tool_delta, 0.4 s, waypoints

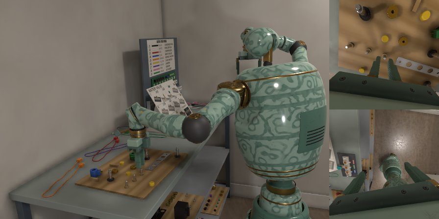R 477 205 1669, 0 100 0, 100 0 -4, 110. L -128 477 1074, -1 100 1, 35 -1 94, 22. Base. Camera 537, -1 23 97, 100 6 0

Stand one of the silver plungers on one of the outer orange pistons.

R500500500 L500501523500500500500 B500500500
